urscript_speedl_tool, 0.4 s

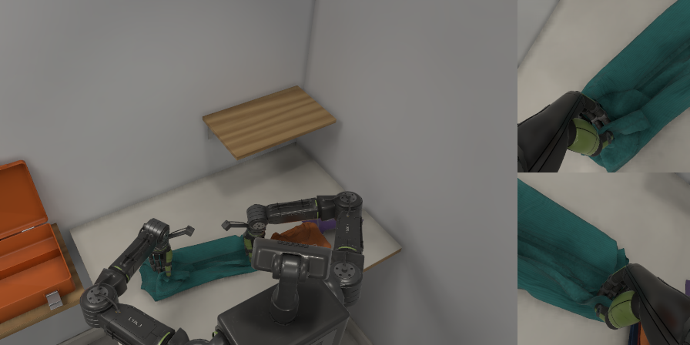R 36 1398 1002, 9 88 -47, -15 48 86, 8, tips 15 37 123, 21 59 125, 4 61 125, -13 60 122, -28 61 109. L -244 1382 925, 13 88 -46, 23 -48 -85, 9, tips 16 -37 123, 21 -60 125, 4 -61 125, -13 -59 122, -28 -62 109. Base. Camera 1429, 3 70 72, 100 -5 0

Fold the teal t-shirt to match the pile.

speedl(in_tool([0.005, 0.010, -0.003, -0.35, -0.01, -0.07]), a=5) # right
rq_move(169) # right
set_thumb([0.000, -0.019, 0.000]) # right
set_index([0.000, 0.019, 0.000]) # right
set_middle([0.000, 0.018, 0.000]) # right
set_ring([0.000, 0.019, 0.000]) # right
set_little([0.000, 0.024, 0.000]) # right
speedl(in_tool([-0.001, -0.015, -0.005, 0.36, 0.02, -0.04]), a=5) # left
rq_move(168) # left
set_thumb([0.000, 0.018, 0.000]) # left
set_index([0.000, -0.020, 0.000]) # left
set_middle([0.000, -0.019, 0.000]) # left
set_ring([0.000, -0.027, 0.000]) # left
set_little([0.002, -0.022, 0.000]) # left
set_base([0.000, 0.000, 0.000])
